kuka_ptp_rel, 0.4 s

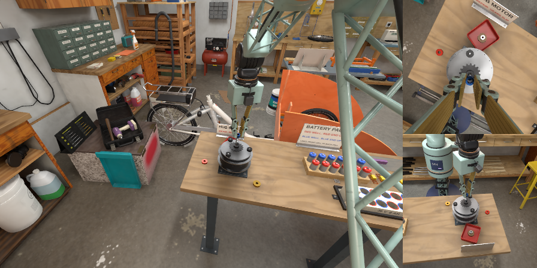R joints -24 35 94 0 51 -7, 761 326 226, 0 0 -100, 52 -85 0, 19. Torso joints 148. Base. Camera 61 241 732, 74 29 -60, 36 -93 0

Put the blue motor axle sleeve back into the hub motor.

PTP_REL {A1 -0.01, A2 0.11, A3 0.19, A4 0.00, A5 -0.30, A6 0.01}
GRIP(0.3)
